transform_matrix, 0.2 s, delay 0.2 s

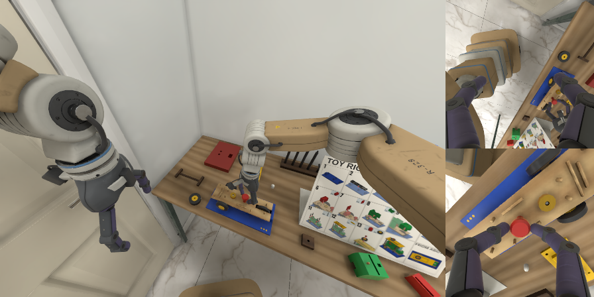R 418 -144 852, 0 0 -100, 95 32 0, 29, tips 0 -23 145, 0 23 146. L 270 150 1095, 1 0 -100, 100 -8 1, 100, tips 0 59 146, 0 -58 146. Base. Head -7 41. Camera 104 -10 1399, 75 -9 -66, -12 -99 0
right matrix: -0.319 0.948 0.000 0.418 0.948 0.319 0.001 -0.144 0.001 0.001 -1.000 0.852; gripper: 0.029; thumb: 0.000 -0.023 0.145; index: 0.000 0.023 0.146
left matrix: 0.085 0.996 0.005 0.270 0.996 -0.085 0.000 0.150 0.001 0.005 -1.000 1.095; gripper: 0.100; thumb: 0.000 0.059 0.146; index: 0.000 -0.058 0.146
base: 0.000 0.000 0.000
head: -0.124 0.714

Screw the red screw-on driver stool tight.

right matrix: -0.925 0.381 -0.002 0.418 0.381 0.925 0.009 -0.143 0.006 0.008 -1.000 0.860; thumb: 0.000 -0.022 0.145; index: 0.000 0.022 0.146
left matrix: 0.085 0.996 0.006 0.270 0.996 -0.085 0.002 0.150 0.002 0.005 -1.000 1.095
